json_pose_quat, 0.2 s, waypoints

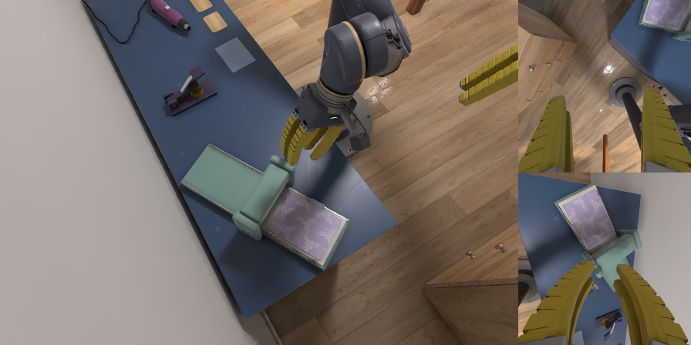R 614 -392 235, 19 -36 -91, 14 -91 39, 35. L 673 -57 359, 0 0 -100, -48 -88 0, 110. Camera 869 -500 816, -38 2 -93, 24 97 -7
{"right": {"position": [0.614, -0.392, 0.235], "rotation": [0.193, 0.974, 0.088, 0.080], "gripper": 0.035}, "left": {"position": [0.673, -0.057, 0.359], "rotation": [0.000, -0.969, 0.247, 0.000], "gripper": 0.110}}

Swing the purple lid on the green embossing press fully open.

{"right": {"position": [0.633, -0.367, 0.196], "rotation": [0.249, 0.956, 0.143, 0.068], "gripper": 0.030}, "left": {"position": [0.672, -0.057, 0.359]}}
